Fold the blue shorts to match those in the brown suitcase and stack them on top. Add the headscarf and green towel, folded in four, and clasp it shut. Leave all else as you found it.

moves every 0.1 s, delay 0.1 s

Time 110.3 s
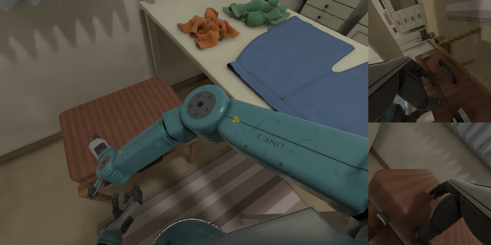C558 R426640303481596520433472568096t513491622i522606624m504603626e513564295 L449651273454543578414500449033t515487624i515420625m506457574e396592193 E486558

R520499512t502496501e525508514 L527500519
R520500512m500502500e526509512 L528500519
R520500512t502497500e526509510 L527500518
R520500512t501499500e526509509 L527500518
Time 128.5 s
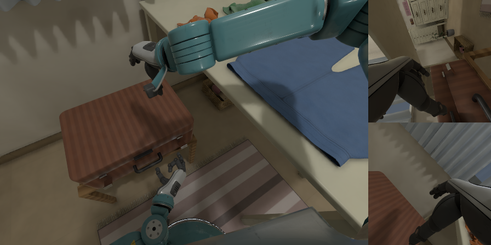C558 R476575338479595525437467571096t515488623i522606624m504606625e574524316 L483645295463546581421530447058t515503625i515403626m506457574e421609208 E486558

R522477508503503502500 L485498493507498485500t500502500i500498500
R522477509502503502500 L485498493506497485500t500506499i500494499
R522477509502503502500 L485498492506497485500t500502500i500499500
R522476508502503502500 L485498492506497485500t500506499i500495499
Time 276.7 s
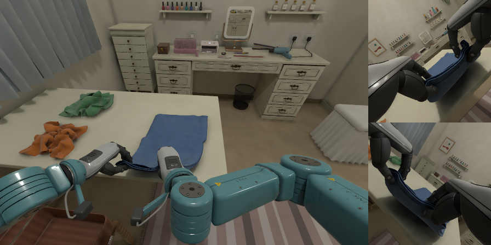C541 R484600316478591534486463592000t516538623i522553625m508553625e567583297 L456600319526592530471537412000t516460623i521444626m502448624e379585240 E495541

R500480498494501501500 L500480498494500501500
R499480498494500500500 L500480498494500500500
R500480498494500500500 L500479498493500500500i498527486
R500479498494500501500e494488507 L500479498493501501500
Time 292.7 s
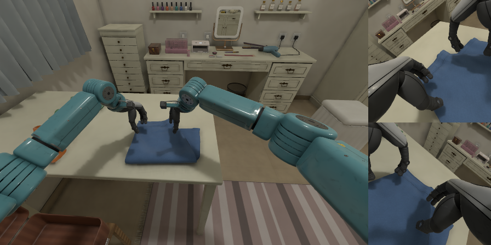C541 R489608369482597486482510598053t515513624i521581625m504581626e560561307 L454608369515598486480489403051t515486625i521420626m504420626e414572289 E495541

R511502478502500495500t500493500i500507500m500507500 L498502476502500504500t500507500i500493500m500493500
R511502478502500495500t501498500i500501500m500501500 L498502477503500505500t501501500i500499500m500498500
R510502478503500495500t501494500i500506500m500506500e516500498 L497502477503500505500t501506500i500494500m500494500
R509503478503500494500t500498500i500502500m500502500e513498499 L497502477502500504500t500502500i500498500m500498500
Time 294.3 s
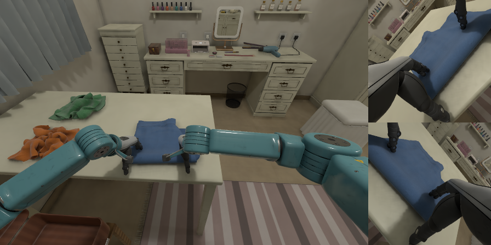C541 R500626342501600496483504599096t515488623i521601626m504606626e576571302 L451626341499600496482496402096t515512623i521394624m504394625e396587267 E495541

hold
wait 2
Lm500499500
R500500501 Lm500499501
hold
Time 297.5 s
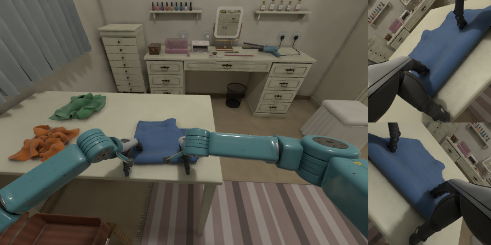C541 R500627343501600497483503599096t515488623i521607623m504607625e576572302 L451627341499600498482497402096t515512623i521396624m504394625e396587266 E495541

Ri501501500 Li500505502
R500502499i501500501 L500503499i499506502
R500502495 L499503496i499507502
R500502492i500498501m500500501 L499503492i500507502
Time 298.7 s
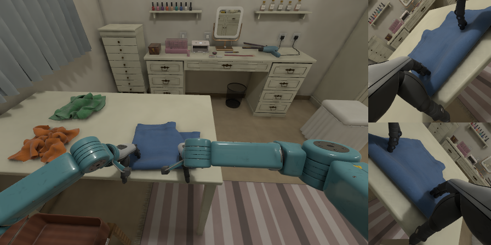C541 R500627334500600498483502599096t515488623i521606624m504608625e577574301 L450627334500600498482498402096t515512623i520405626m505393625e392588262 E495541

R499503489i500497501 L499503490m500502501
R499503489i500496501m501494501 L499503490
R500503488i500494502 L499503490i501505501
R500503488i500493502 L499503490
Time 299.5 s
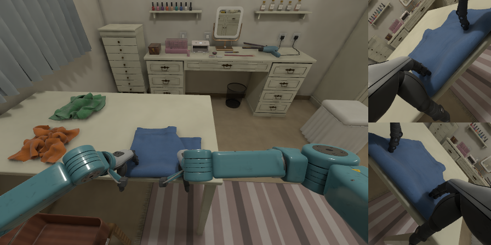C541 R500627327500600498484502599096t515488623i521599626m504605626e577576300 L450627327500600498482498402096t515512623i521406627m505394626e390588258 E495541

R500503488i500494501 L499503491
R499503488m500498500 L500503491i500503500
R499503488i500496501 L499503490i500502500
R500503488 L499503490m499500500
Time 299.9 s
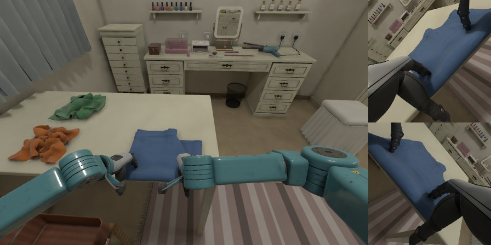C541 R500627322500600498484502599096t515488623i521595627m504605626e577578299 L450627323500600498482498402096t515512623i521406627m504394625e388588255 E495541

R500503488m501499500 L499503490i500501500
R499503489i500498500 L499503490
R499503489 L499503490
R500503490i500499500m500499500 L499503492
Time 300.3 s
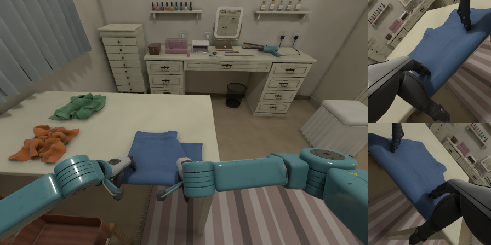C541 R499627319500600498484502599096t515488623i521596627m504605625e577579298 L450627320500600498482498402096t515512623i520404626m504393625e387588254 E495541

R500502493 L500502495
Li501503501
hold
Lm500502501
hold
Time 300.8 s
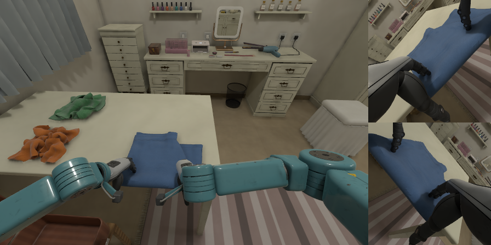C541 R499627317501600498484502599096t515488623i521597626m504606625e577579298 L450627319499600498482498402096t515512623i521405627m504393625e387588253 E495541

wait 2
Li501502500
hold
Li501501500
Rm500498501
R501501498499500500500 L499501498m500502500
R503493496500500500500 L498493496500500500500
R506486494501500500500 L497486495501500500500
R506485494504500501500i501500500m500499500 L498486495504500499500
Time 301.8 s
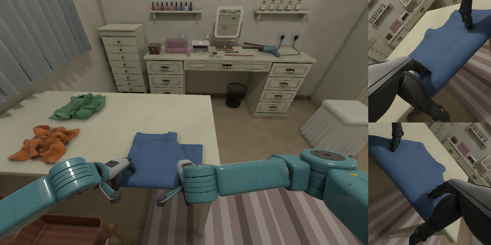C541 R501624315500600499484501599096t515488623i521595627m504605626e578578298 L449624317500600499482498402096t515512623i522405627m504394625e386587252 E495541

R504490495507500501500i500508498m500501499 L498491496507500499500i500492499m499500500
R502498496510500502500i500510498 L498498497510500498500i500490498m500499500
R500505497513500502500 L500504498513500497500i500491498
R500507498515500502500i500504499m500501500e499507496 L500507497515500497500
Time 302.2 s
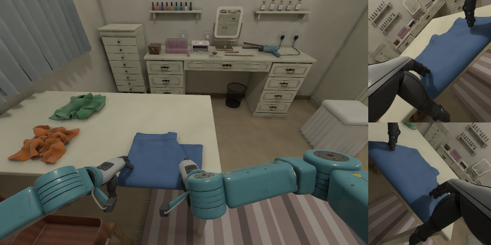C541 R502623314498599513484487598096t515488623i521605625m504606625e579580297 L449622317503599513482513403096t515512623i522397625m504394625e382587245 E495541

R500507498515500503500e498507496 L500508497515500497500
R500507498515500503500e498509495 L500508498515500497500
R500508497515500502500e497510494 L500508498515500498500
R500508497515500502500e496510494 L500507498515500498500
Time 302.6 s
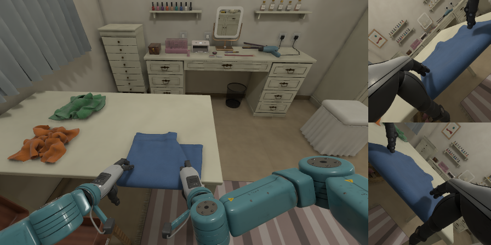C541 R501625314494594535485465592096t515488623i521606624m504606625e578583295 L449626316506594535483535408096t515512623i522395624m504394625e381589235 E495541

R500508498515500502500e496510494 L500507498515500497500
R499508498514500503500e495511494 L500508498515500497500
R499508498515500503500 L500508498515500497500
R500508498515500502500e497515489 L500508498515500497500
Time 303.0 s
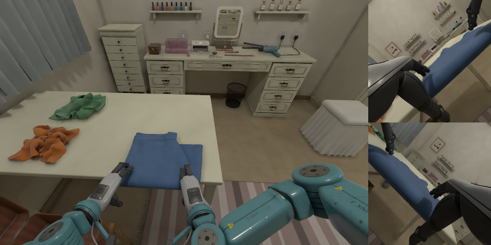C541 R501628314491583555487445582096t515488623i521606624m504606625e577588292 L449628316510583554485555418096t515512623i522395624m504394625e384594224 E495541

R500508499515500502500e499518484 L500508498515500498500e515514475
R500508498515500503500e500520482 L500508499515499498500e519516475
R500508498513500503500e500518483 L500508499514500498500
R500505499508500501500e500510490 L500505498508500499500
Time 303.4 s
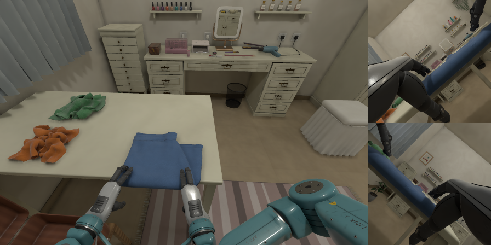C541 R501631314488569571489428569096t515488623i521606624m504606625e576596285 L449631316513570570487572431096t515512623i522395624m504394625e391600213 E495541

L500501499503500500500
hold
L500500501
hold
Rt500501500i500499500m500499500 Lt500498501i499502501m500502500
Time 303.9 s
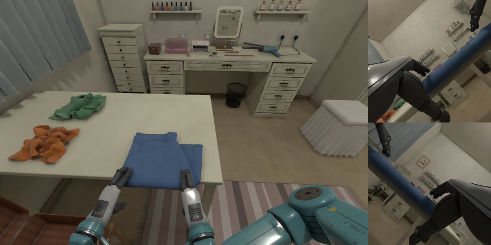C541 R501632314488568573489426567096t515488623i521606624m504606625e576597285 L449632316513568572487573433096t515512623i522395624m504394625e392601212 E495541

R500499501t500504501i500497501m500498500 L500499501
R499498502501500501500i500497501m500499500e503502497 L501497503501500499500t500496501i500501500m500501500
R499498503t500503501i500497501m500496500e504504494 L501497503t500496501i500501500
R500499502t500504501i500497501m500499500e504504494 L500499502501500500500t500491502i500504501m500502500
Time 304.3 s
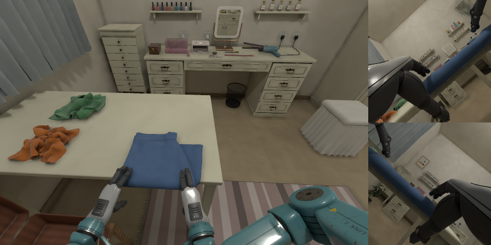C541 R501631315488567573490426566096t515491624i521603625m504605625e577597283 L450631317514567573488574434096t515508624i521397625m504395625e393601213 E495541

R500499502i500496500m500495500e503502497 L500500502t500497501m500503500
Rt500503501i500498500m500499500 Lt500497500i500505500m500505500
R499500501t500514502i500492502m500495501 L501500501t500498500i500504500m500505500
R499500501t500502500i500498500m500497500 L501499501t500498499i500503499m500505500
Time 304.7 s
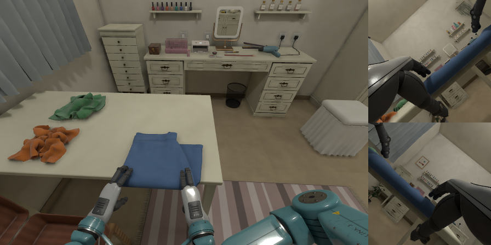C541 R501631315488567573490426566088t515496625i521598626m504601625e578598283 L450631318514567573488574434087t515503625i521403626m504400625e393601213 E495541

R500499502t500501499i500497499m500495500 Lt500497500i500504500m500505500
R500499502t500497498m500496499 L500500501t500497500i500504500m500505500
Rt500501499i500498499m500495500 L500500502t500496500i500504500m500505500
R499500501t500503500i500495500m500495500 Li500504500m500505500
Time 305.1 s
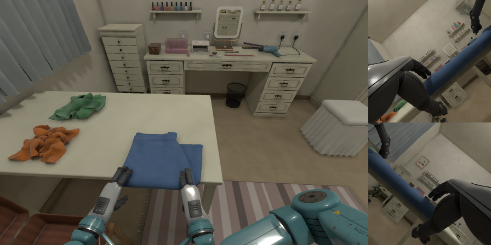C541 R501630316488567573490426566081t515499624i521595625m504595625e578598283 L450630318514567573488574434078t515500625i521408625m504406625e393601213 E495541

R499499502t500505500i500494500m500495500 L500499502t500497500i500504500m500505500
Rt500505500i500494500m500495500 Lt500497500i500504500m500505500
R500500501i500495500m500495500 L501500501t500496500i500505500m500505500
R500500502t500504500i500495500m500495500 L501500501i500504500m500505500
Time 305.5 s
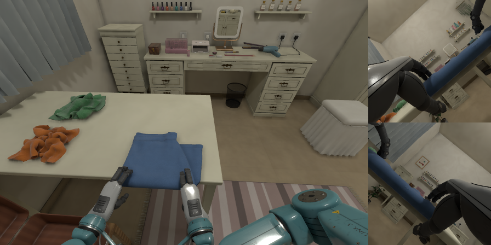C541 R500630316488567573489426566070t516504624i521588625m504590625e577598283 L450630319514567573488574434070t515497625i521412625m504411625e393601214 E495541

Rt500504500i500495500m500495500 L501499502t500497500i500504500m500505500
R500499502t500505500i500496500m500495500 Lt500497500i500504500m500505500
Rt500504500i500496500m500495500 L500500501t500496500i500505500m500505500
R499499501t500504500i500496500m500495500 L500500501t500496500i500505500m500504500
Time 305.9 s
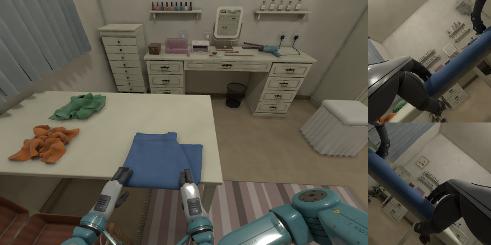C541 R500630317488567573489426566059t516509624i521582625m504583625e578597283 L450630319514567573488574434059t515492625i521418625m504418625e393602214 E495541

R499500502t500504500i500495500m500495500 L500500502t500496500i500505500m500504500
Rt500504500i500496500m500495500 Lt500495500i500504500m500504500
R500499501t500504500i500495500m500495500 L501500501i500504500m500505500
R500499501t500504500i500496500m500495500 L501499501t500495500i500504500m500504500
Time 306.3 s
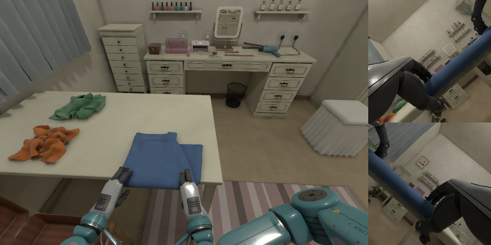C541 R500630318488567573489426566049t516513624i521577625m504577625e577597283 L450630320514567573488574434049t515487625i521423625m504423625e394602215 E495541

R500499502t500504500i500495500m500495500 L500499502t500496500i500504500m500504500
R500500502t500504500i500496500m500496500 Lt500495500i500504500m500504500
R499500502t500504500i500496500m500496500 L500500501t500495500i500504500m500505500
Rt500505500i500496500m500496500 L501500502t500495500i500504500m500505500
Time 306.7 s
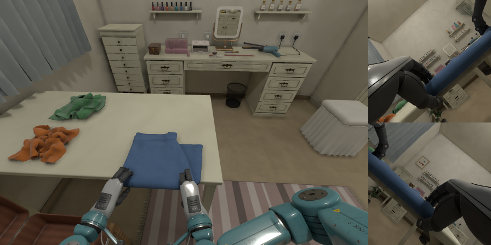C541 R500630319488567573490426566039t516518624i521572625m505572625e577597284 L450630321514567573488574434039t515482625i521428625m504428625e394602215 E495541

R500499501t500505500i500496500m500496500 Lt500495500i500505500m500505500
R500499501t500506500i500496500m500496500 L500499501t500495500i500505500m500504500
R500499502i500496500m500495500 L500499501t500495500i500505500m500504500
R499500502t499505500i500496500 L500499502t500494500i500504500m500504500
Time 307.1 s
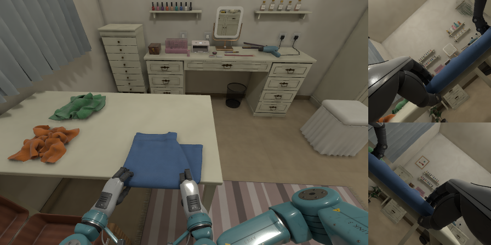C541 R500629319488567573490426566028t516523625i521567625m505567625e577597284 L451629321514567573488574434028t515477625i521434626m504433626e394602216 E495541

Rt499505500i500495500m500495500 L501500502t500494500i500504500m500505500
R499500501t500505500i500495500m500496500 Lt500494500i500504500m500505500
R500499501t500505500i500495500m500495500 L500500501t500494500i500505500m500505500
R500499502t500505500 L500500502t500494500
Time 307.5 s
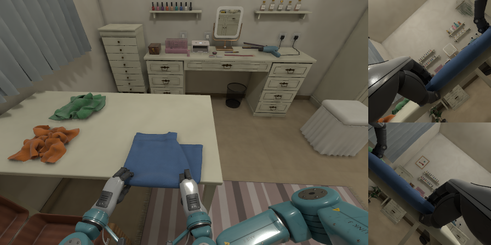C541 R500629320488567573490426566020t515528625i521562625m505562625e577597284 L451629322514567573488574434020t516472625i521437626m504437626e394603216 E495541

Rt500505500 Lt501487496i500509497m500505498
Rt501512496i500492497m500496498 Lt502474490i499517493m500510495
Rt502525490i499483493m500491496 L500500500t503471488i499519492m500511495
Rt504535483i499476489m500487494 Lt504467483i499523489m500512494
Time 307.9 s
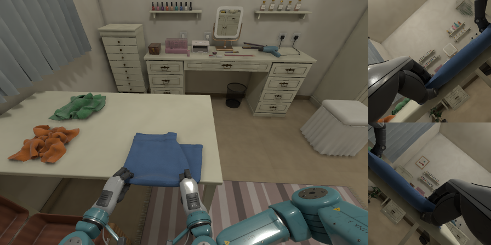C541 R500629320488567573489426566008t516535624i521558625m505559625e577597284 L451629322514567573488575435006t516463623i520442625m504442624e394603217 E495541

Rt504533483i499476489m500488494 Lt504467483i499524489
Lm501512495
Rm501488495
Rt505532483i499476489 Lt503467482i497525488
Rt505533483m501487495 Lm500513494
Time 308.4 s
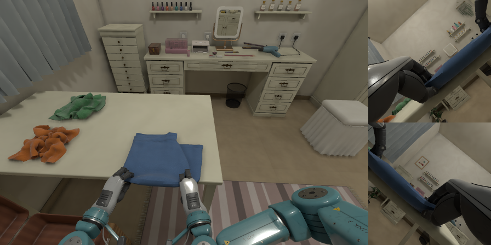C541 R499629320487567574490425566004t515538623i520557624m504557624e577597284 L451629322514566574488575435004t517462623i523442625m505443625e394603217 E495541

Ri499475488m500487494 Lt503466482i497526488
Rt504534482m500486494
Rt504535482i498474488 Lm501513494
Li499527487m502514494
Ri499474487m500486493 Lt504465482
Rt504537481i498474487m500485493 Lt504465481
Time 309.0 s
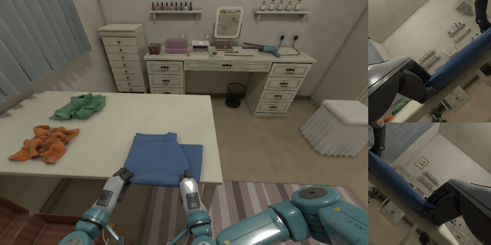C541 R499628320487566574490425566004t516537624i521556625m504556625e577597284 L451629322514566574488575435004t517462623i521442625m505444625e394603217 E495541

R500495500497500500500 L499494500497500500500m500514493
R500484500493500500500i499473486 L499483501493500500500i498528487
R500477502491500500500t505537480e506488510 L500476502491500500500
R501474503490500500500e505486512 L500473503490500501500t504464481
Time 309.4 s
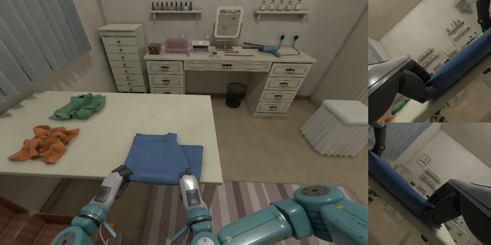C541 R499623320487572568490431571003t515537624i520555625m502555625e579594286 L451623322514572568488570429003t517462623i522444626m505444626e389599221 E495541

R500473503489500500500e504487511 L500473504489500501500
R500473504489500500500e503487510 L500474504488500500500m500515492
R501473505489500500500e502487510 L500474504488500500500
R501474505488500501500e501487510 L500474505488500500500
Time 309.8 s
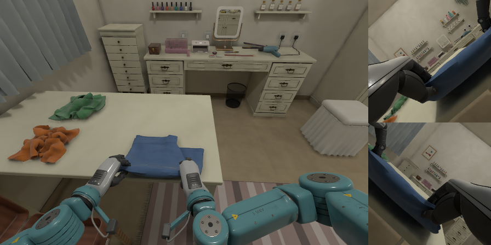C541 R500612321487582555490443582003t515537624i520555625m502554625e580588291 L451612324513582555488557419003t517462624i522444626m507444625e382591233 E495541

R500474506488500501500e499487510 L500474506489500501500i497526486
R500474506489500500500t505538480e498486510 L500474506489500501500t503463480m498515493
R500475506491500500500e497486510 L501474506490500500500
R500475508492500500500m502486493e497486510 L501475508491500500500
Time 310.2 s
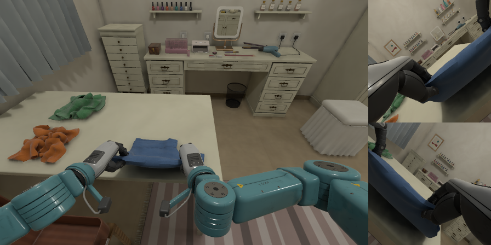C541 R500601323486590541490457590003t515537624i520555625m502554625e580583295 L451601326512590542487543411003t517463624i522444626m505444626e381585246 E495541

R501475510493500500500e497486509 L501476510492500500500
R501475510493500501500i499473486e497486509 L500476511493500500500i497526486m500515492
R501476510493501501500t505539479e496486509 L500475510493500500500
R500476511493501500500 L500475510493500500500
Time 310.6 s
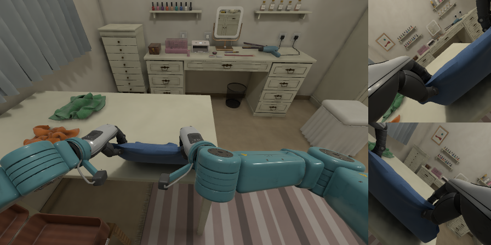C541 R500591327486594531491467594002t515536624i520555625m501553625e578576299 L451591330512594531487533406003t517463624i522445626m506445626e383580257 E495541

R500476511493500500500m504487493 L500476510493500500500
R500476510494500500500 L501476510494500500500
R501476510495500500500i498473486 L501475511495500500500
R501476511496500500500 L501476511496500500500
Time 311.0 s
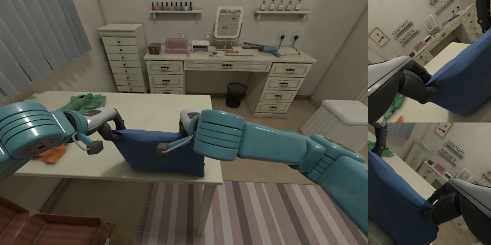C541 R500581331486596522491476597002t516536624i521554625m501553625e576571302 L451581334512597523487524404003t517463624i521445625m506445626e386574267 E495541

R501476511497500500500i498473486 L501477511497500500500
R500477511498500501500 L500477511497500500500
R500477511498500501500i497473486m504487493e497483506 L500476511497500500500
R501477511497500500500e499477507 L500476511498500501500
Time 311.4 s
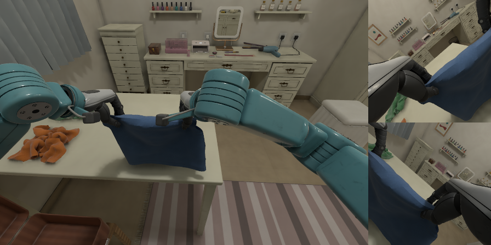C541 R500571336485597518491480598003t516536624i521554626m502553625e574564305 L452571338512598518487519403003t517463624i521445625m506445626e390569274 E495541

R501483508e500481505 L500483508499500500500
R500492503t504540479
L500499500500500500500
hold
